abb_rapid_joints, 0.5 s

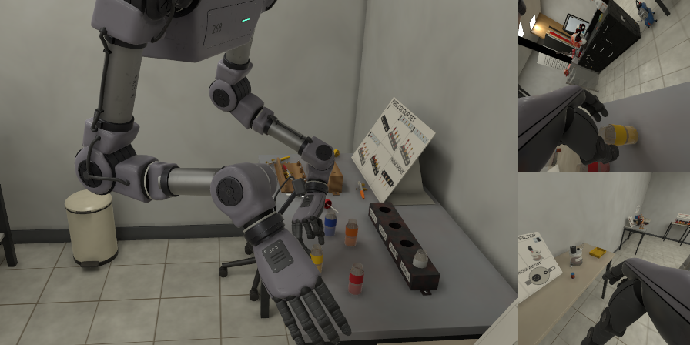R joints -23 1 123 -14 -58 63, 389 -301 317, 36 30 -88, 65 -76 0, 96, tips 15 -12 123, 26 105 124, 5 106 125, -16 106 122, -40 102 103. L joints -25 12 93 60 -67 -139, 212 214 80, 42 -16 -89, 36 93 0, 51, tips 15 -14 125, 23 -80 126, 5 -80 126, -11 -40 66, -27 -38 59. Torso joints 785. Base. Camera 549 -909 826, -37 83 -42, 91 41 1
T_ROB_R: MoveAbsJ [-22.9,1.5,123.4,-14.2,-57.7,63.3], vmax, fine, tool0;
T_ROB_R: g_MoveTo 96.0;
T_ROB_R: Set_thumb [15.0,-12.1,123.1];
T_ROB_R: Set_index [25.9,105.5,124.4];
T_ROB_R: Set_middle [5.0,106.4,125.3];
T_ROB_R: Set_ring [-16.1,106.2,121.7];
T_ROB_R: Set_little [-39.7,102.0,103.2];
T_ROB_L: MoveAbsJ [-25.4,11.9,92.9,60.4,-66.8,-139.3], vmax, fine, tool0;
T_ROB_L: g_MoveTo 51.4;
T_ROB_L: Set_thumb [15.0,-13.7,124.7];
T_ROB_L: Set_index [23.5,-80.1,125.9];
T_ROB_L: Set_middle [5.0,-80.2,125.7];
T_ROB_L: Set_ring [-11.3,-40.4,65.7];
T_ROB_L: Set_little [-27.0,-37.5,59.3];
Set_torso [785.1];
Set_base [0.0,0.0,0.0];

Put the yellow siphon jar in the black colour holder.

T_ROB_R: MoveAbsJ [-22.9,1.5,123.4,-14.1,-57.7,63.3], vmax, fine, tool0;
T_ROB_R: Set_thumb [15.0,-12.0,123.1];
T_ROB_R: Set_index [25.9,105.4,124.4];
T_ROB_R: Set_ring [-16.1,106.2,121.8];
T_ROB_L: MoveAbsJ [-21.8,10.5,86.8,60.0,-66.0,-142.1], vmax, fine, tool0;
T_ROB_L: g_MoveTo 51.8;
T_ROB_L: Set_thumb [15.1,-14.2,124.7];
T_ROB_L: Set_index [23.9,-80.7,126.1];
T_ROB_L: Set_middle [5.0,-79.9,125.7];
T_ROB_L: Set_ring [-11.5,-40.3,65.3];
T_ROB_L: Set_little [-27.3,-37.7,59.2];
Set_base [-0.1,0.1,0.0];
